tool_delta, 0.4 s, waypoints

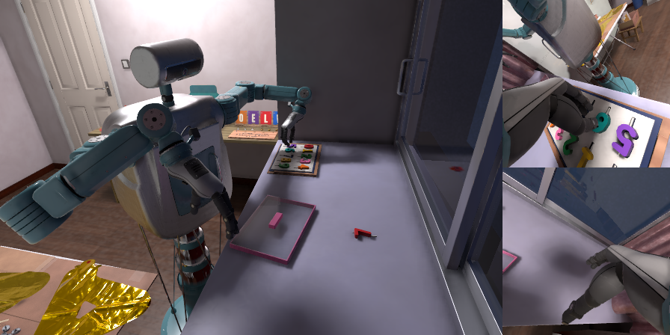R -106 376 502, 0 100 0, 76 0 -65, 96, tips 15 -12 123, 21 106 124, 4 106 125. L 139 557 1314, 0 100 0, 68 0 73, 17, tips 16 -31 124, 21 -62 125, 4 -64 125. Base. Camera 622, -3 46 89, 100 7 0

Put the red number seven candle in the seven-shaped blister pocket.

R499500500 L500500500500500500502t500501500i500498500m499499500 B500500410
